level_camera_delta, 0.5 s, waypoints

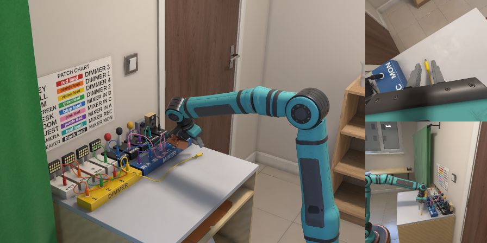R 86 880 1707, 42 85 31, 59 -1 -80, 26. Camera 949, 1 41 91, 100 -2 0

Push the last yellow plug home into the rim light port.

R499525502504496495500
